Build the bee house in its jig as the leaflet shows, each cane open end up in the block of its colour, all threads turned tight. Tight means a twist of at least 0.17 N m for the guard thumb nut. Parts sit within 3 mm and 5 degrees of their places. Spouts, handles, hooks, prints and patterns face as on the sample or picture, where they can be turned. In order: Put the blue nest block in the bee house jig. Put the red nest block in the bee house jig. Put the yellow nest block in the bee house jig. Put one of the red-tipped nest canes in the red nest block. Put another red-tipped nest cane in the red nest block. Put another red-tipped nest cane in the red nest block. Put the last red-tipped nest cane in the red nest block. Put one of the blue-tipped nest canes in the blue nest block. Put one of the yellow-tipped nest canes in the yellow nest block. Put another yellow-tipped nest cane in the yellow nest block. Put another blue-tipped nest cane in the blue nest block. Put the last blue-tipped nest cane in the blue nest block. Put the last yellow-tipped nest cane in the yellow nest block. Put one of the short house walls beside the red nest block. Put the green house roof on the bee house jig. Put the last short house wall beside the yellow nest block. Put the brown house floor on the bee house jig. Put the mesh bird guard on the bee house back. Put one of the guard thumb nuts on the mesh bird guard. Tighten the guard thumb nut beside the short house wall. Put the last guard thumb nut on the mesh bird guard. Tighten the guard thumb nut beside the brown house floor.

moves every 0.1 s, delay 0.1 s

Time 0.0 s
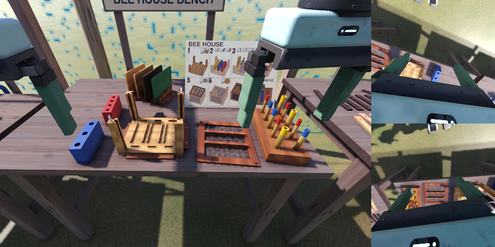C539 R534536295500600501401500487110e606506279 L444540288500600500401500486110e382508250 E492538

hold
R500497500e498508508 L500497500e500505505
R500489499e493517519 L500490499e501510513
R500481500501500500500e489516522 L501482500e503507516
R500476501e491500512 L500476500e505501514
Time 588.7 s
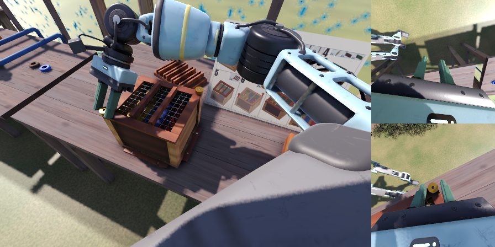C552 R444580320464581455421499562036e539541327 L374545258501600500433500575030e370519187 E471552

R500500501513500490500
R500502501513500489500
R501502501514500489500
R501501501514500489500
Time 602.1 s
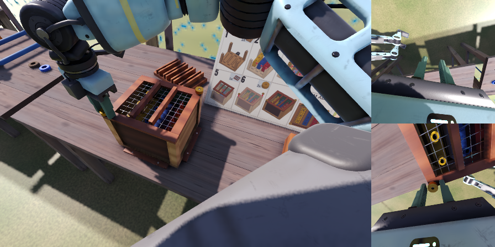C552 R446581322498600500589501455032e522514316 L374545258501600500433500575030e370519187 E471552

R500500500501448501500
R500500500501448501500
R500500500501447501500
R499500500501447500500
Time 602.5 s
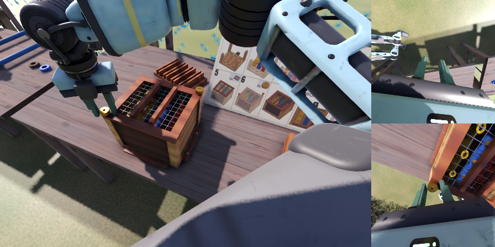C552 R446581322498600501595501532032e523518317 L374545258501600500433500575030e370519187 E471552

R499500500501447500500
R500501500501447501500e502503502
R500500500500448501500
R500500500501448500500
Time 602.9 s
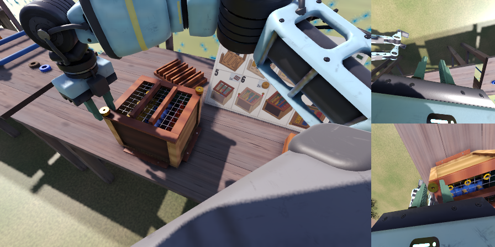C552 R445581322498600501544500590032e524521319 L374545258501600500433500575030e370519187 E471552

R500500500501447500500
R500500500501447501500
R500500500500447501500
R500500500500448500500
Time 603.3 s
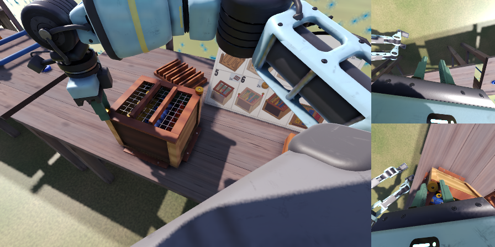C552 R445581322497600501467499594032e524524320 L374545258501600500433500575030e370519187 E471552

R500500500501448501500
R500500500501447501500
R500500500501447501500e500501501
R500500500501447500500
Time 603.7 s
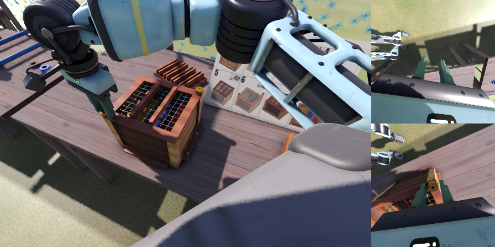C552 R446581322497600499410498543032e524527320 L374545258501600500433500575030e370519187 E471552

R500500500501447500500
R500500500501447501500
R500500500501447501500
R500500500501447500500
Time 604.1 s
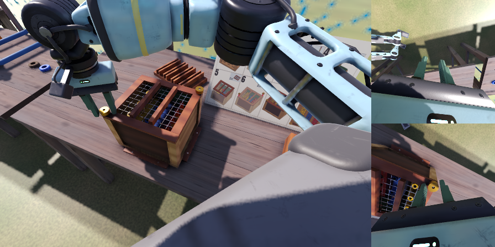C552 R446581322498600499406497466032e524528320 L374545258501600500433500575030e370519187 E471552

R500500500501448500500
R500500500501451501500
R500500500500470501500
R500500500500489500500
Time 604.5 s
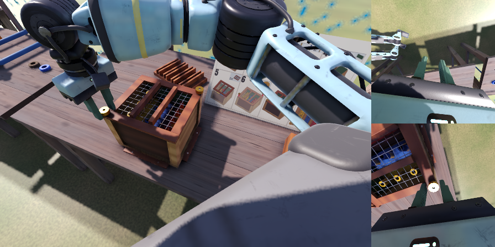C552 R446581322498600499456498410032e524530321 L374545258501600500433500575030e370519187 E471552

hold
hold
R500500500500522499485e501496499
R500500500499544499500
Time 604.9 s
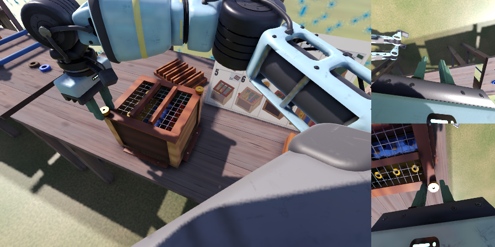C552 R446581322498600499465498406032e524530321 L374545258501600500433500575030e370519187 E471552

R500500500499552499500
R500500501499553499500
R500500501499553499500
R500500500500553499500e501493499
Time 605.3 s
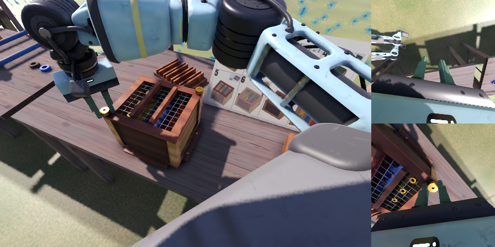C552 R445581322498600499408498461023e524529320 L374545258501600500433500575030e370519187 E471552

R501500500500552499500
R501500500499553499500
R501500500499553499500
R500500500499553499500
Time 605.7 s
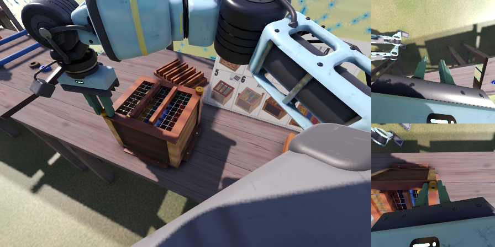C552 R445581322498600499404498528022e524527320 L374545258501600500433500575030e370519187 E471552

R500500500499553499500e499493498 Le500500500
R500500500498553499500
R500500500498552499500
R500500500499553498500
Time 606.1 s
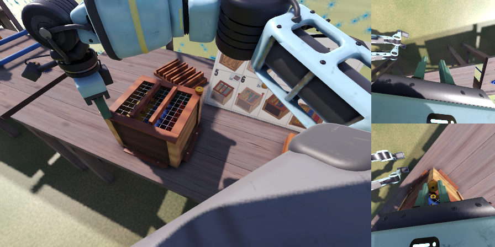C552 R445581322498600499462500592022e524524320 L374545258501600500433500575030e370519187 E471552

R500500500499553498500
R500500500499553499500e500493498
R500500500499553499500
R500500500499550499500
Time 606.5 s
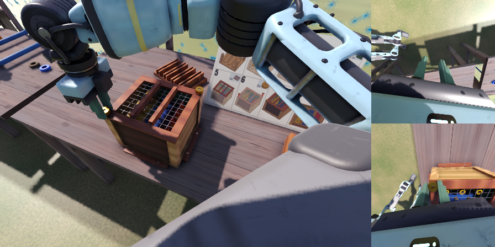C552 R445581322498600499539501592022e524521319 L374545258501600500433500575030e370519187 E471552

R500500500499538499500
R500500500499525500500
R500500500500519500500
R500500500500517500500e501493498
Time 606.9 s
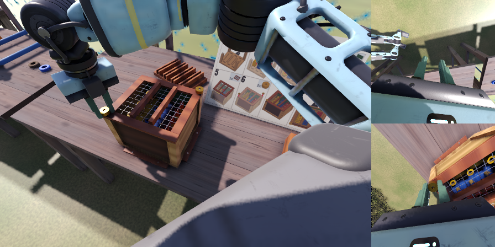C552 R445581321498600499577502563022e523520318 L374545258501600500433500575030e370519187 E471552

R500500500499517500500
R500500500499519499500
R500500500499532499500
R500500500499545499500
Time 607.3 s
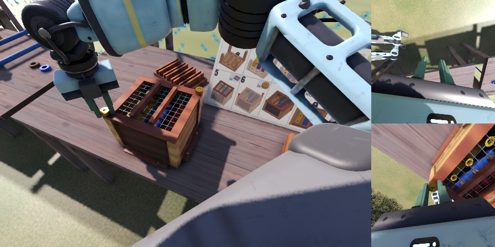C552 R445581322498600499594502534022e523518317 L374545258501600500433500575030e370519187 E471552

R501500500499551499500
R501500500499553499500
R501500500499553498500
R501500500499553498500
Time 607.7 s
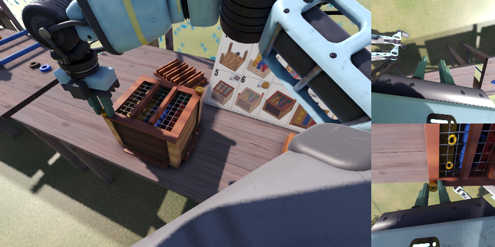C552 R445581322497600499595502469022e523516317 L374545258501600500433500575030e370519187 E471552

R501500500499552498500e497488493
R501500500499549498500
R501500500499531498500
hold
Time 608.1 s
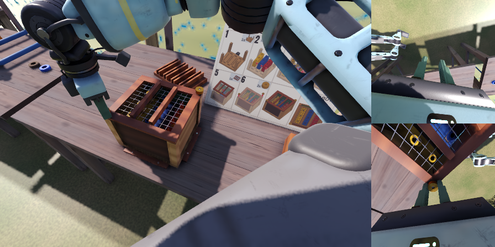C552 R445581322498600500541501409022e522511314 L374545258501600500433500575030e370519187 E471552

hold
R501500500500500500500
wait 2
R501500500500478500510
R501500500501456500500
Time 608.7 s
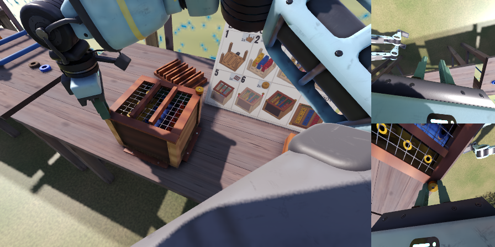C552 R445581322498600499538500407022e522511314 L374545258501600500433500575030e370519187 E471552

R501500500501447501500
R500500500501447501500
R500500500501448501500
R499500500501447501500
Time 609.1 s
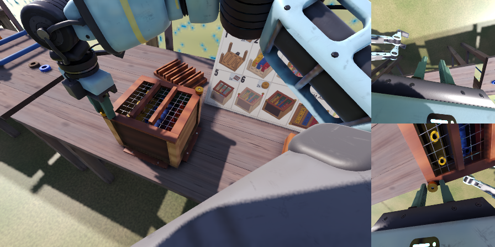C552 R446581322498600500589501455032e522515316 L374545258501600500433500575030e370519187 E471552

R500500500501447501500
R500500501501447501500
R500500500501447500500
R500500500501447500500e500504501
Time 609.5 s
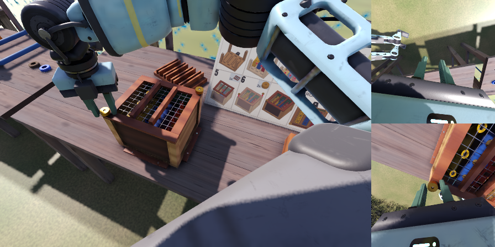C552 R446581322498600500591502541032e523520318 L374545258501600500433500575030e370519187 E471552

R499500500501448501500
R500500500501448501500
R500500500501447501500
R500500501501447501500
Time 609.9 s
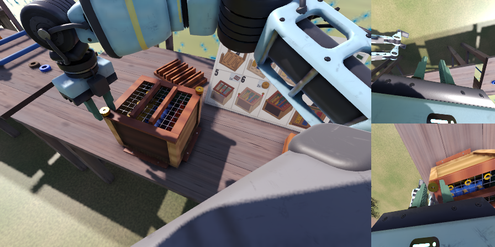C552 R446581322498600500535500594032e524522319 L374545258501600500433500575030e370519187 E471552

R500500500501447501500
R500500500501448500500
R500500500501447500500
R500500499500447501500e501503501
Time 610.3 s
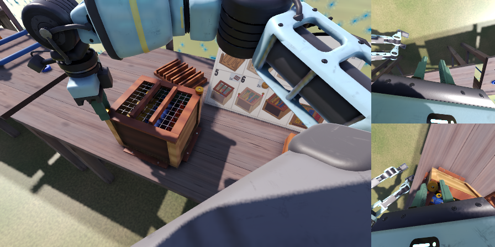C552 R445581322498600500458499591032e524525320 L374545258501600500433500575030e370519187 E471552

R500500500501447501500
R500500500501448501500
R500500500501448500500
R500500500501447501500
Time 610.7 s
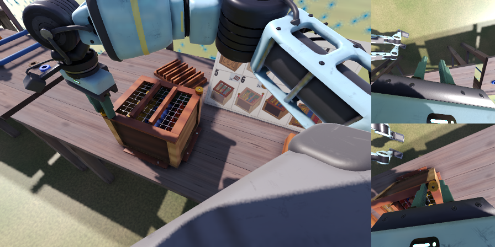C552 R446581322497600499406498533032e524527320 L374545258501600500433500575030e370519187 E471552

R500500500501447501500
R500500500501448500500
R500500500501448500500
R500500500501447501500e499500500
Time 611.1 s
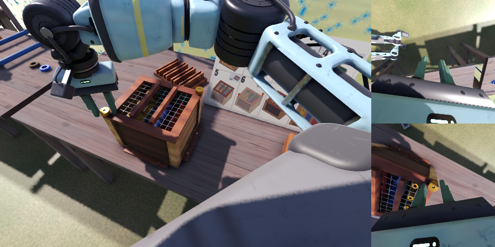C552 R446581322498600499406498465032e524529321 L374545258501600500433500575030e370519187 E471552

R500500500501447501500
R500500500501451501500
R500501500500469500500
hold
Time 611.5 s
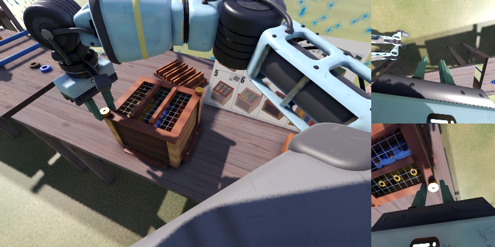C552 R445582322498600499457498410032e524530321 L374546258501600500433500575030e370519187 E471552

hold
hold
R500500500500522500485
R500500500500544499500
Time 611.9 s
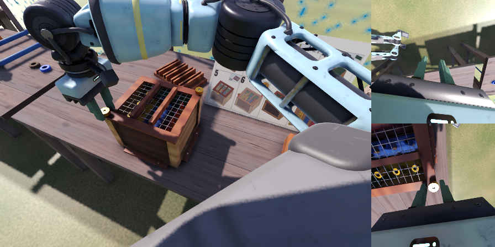C552 R445582322498600499466498406032e524531321 L374546258501600500433500575030e370519187 E471552

R500500500499552499500
R500500501499553499500
R500500501499553499500
R500500501499553499500e499493499
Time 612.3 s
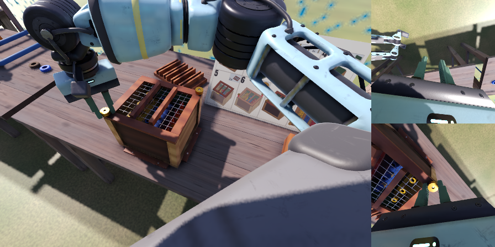C552 R445582322498600499413498451023e524530321 L374546258501600500433500575030e370519187 E471552

R500500501499553499500
R501500500499553499500
R501500500499553499500
R501500500499552498500
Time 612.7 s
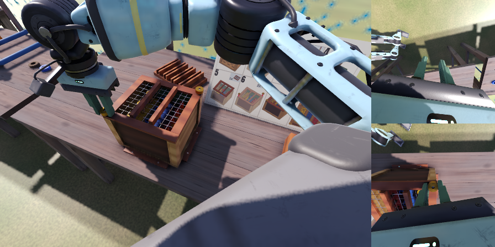C552 R445581322498600499404498528023e524527320 L374545258501600501433500575030e370519187 E471552

R500500500499553498500
R500500500499553498500e499492497
R500500500499553499500
R500500500499553499500
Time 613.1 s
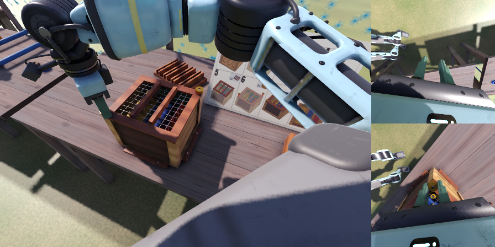C552 R446581322498600499462501592022e524524319 L374545258501600500433500575030e370519187 E471552

R500500500499553499500
R500500500499553498500
R500500500499553498500
R500500500499553499500
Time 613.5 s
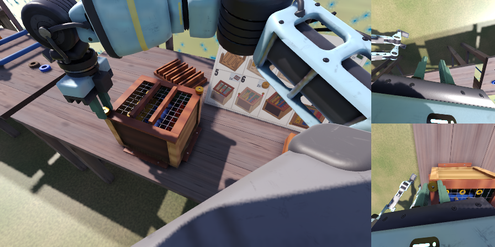C552 R446581321499600499539502592022e523521319 L374545258501600500433500575030e370519187 E471552

R500500500499552499500e501490497
R500500500499552499500
R500500500499553499500
R500500501499553499500
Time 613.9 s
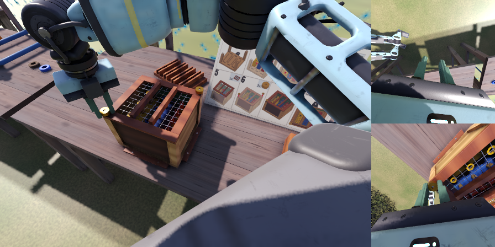C552 R445581321498600499589502546022e523519318 L374545258501600500433500575030e370519187 E471552

R500500501499553499500
R500500501499553498500
R501500501499553498500
R501500500499553498500
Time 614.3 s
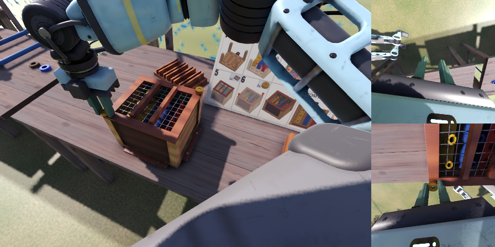C552 R445581322498600499592502460022e523515316 L374545258501600500433500575030e370519187 E471552

R501500500499553498500e496488493
R501500500499549498500
R501500500499531499500
hold
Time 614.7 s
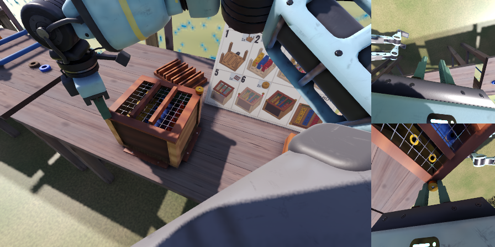C552 R445581322497600499546501411022e522511314 L374545258501600500433500575030e370519187 E471552

hold
R501500500500500499500
hold
hold
R501500500500478500510
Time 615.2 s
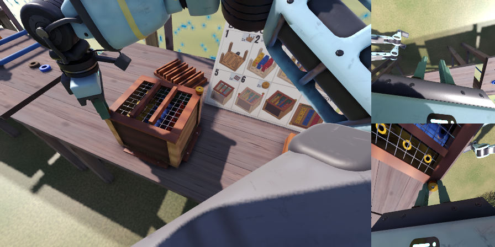C552 R445581322497600499537500407022e522511314 L374545258501600500433500575030e370519187 E471552

R501500500501455500500
R500500500501447501500
R500500500501447501500
R500500500501447501500
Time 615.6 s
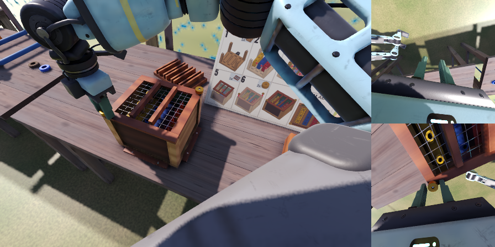C552 R445581322498600499584501446032e522514315 L374545258501600500433500575030e370519187 E471552

R500500500501447501500
R500500500501447501500
R500500500502447501500
R500500500501448501500e500505502
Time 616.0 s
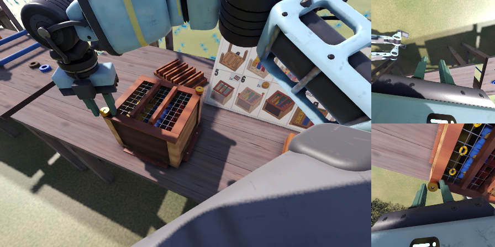C552 R445581322498600500595502532032e523519318 L374545258501600500433500575030e370519187 E471552

R500500500501448501500
R500500500501447501500
R500500500501447501500
R500499501501447501500
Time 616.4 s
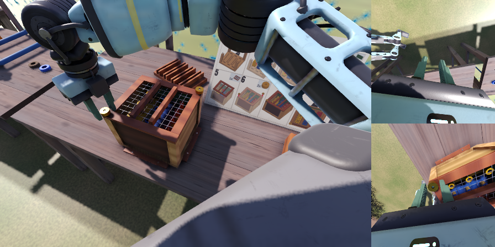C552 R446581321498600500552502585032e524521318 L374545258501600500433500575030e370519187 E471552

R500500500501447501500
R500501500501447501500e500503501
R500500500501447501500
R499499500502448501500
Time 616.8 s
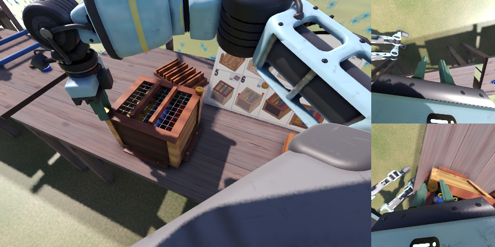C552 R446581322497600500476500597032e524524319 L374545258501600500433500575030e370519187 E471552

R500500500501448501500
R500500500501447501500
R500500500501447501500
R500501499501447501500
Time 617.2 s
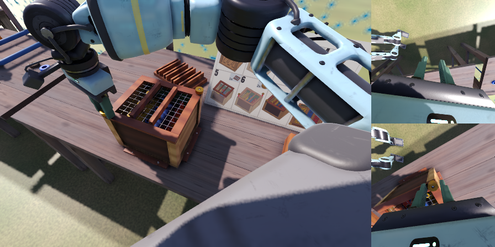C552 R445581322497600499409497542032e524527320 L374545258501600500433500575030e370519187 E471552

R500501500501447501500
R500500501502447501500
R500499500501447501500e499501500
R500500500501447500500
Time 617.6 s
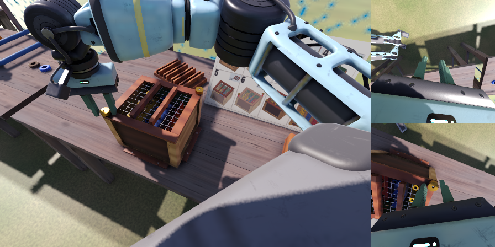C552 R445581322497600499407497465032e524529321 L374545258501600500433500575030e370519187 E471552

R500500500502447501500
R500500500501448501500
R500500500501451501500
R500500500501469500500
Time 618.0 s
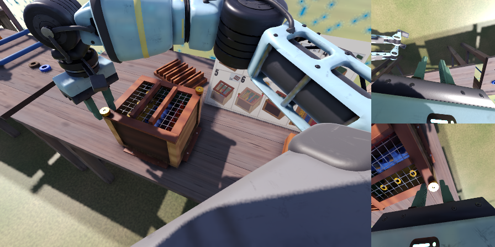C552 R445581322497600499458498409032e524530321 L374545258501600500433500575030e370519187 E471552

R500500500
hold
R500500500500500500500
hold
R500500500500504500485
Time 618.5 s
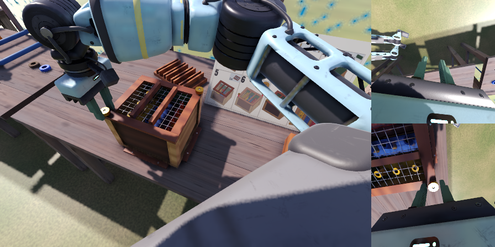C552 R445581322498600499467498406032e524531321 L374545258501600500433500575030e370519187 E471552

R500500500499522500500
R500500500499542499500
R500500500499551499500e500493499
R500500500499552499500
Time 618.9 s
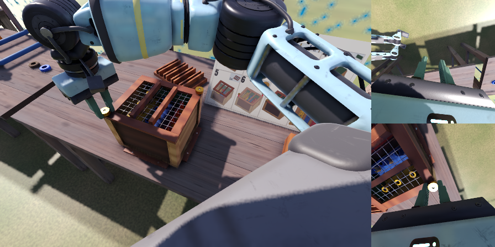C552 R445581322497600499425497434022e524529321 L374545258501600500433500575030e370519187 E471552

R500500500499553499500
R500500500499551499500
R500500501499538499500
R500500501499525500500
